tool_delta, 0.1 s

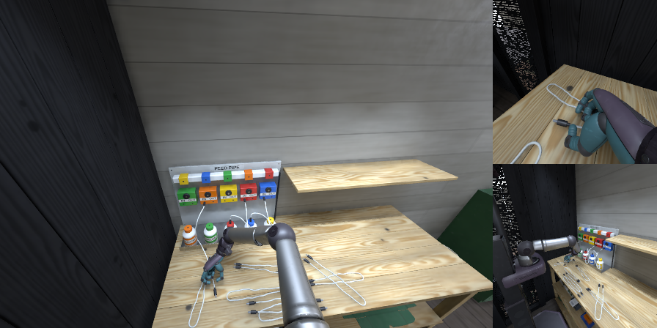R -158 894 431, 14 85 -51, -96 0 -26, 13, tips 18 27 106, 17 67 108, 6 43 74, -10 41 66, -21 39 60. Base. Camera 929, 0 47 88, 100 0 0

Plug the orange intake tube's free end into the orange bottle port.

R501500504501500499501t500500501i500500501m500500500r500500499l500500500 B500500500
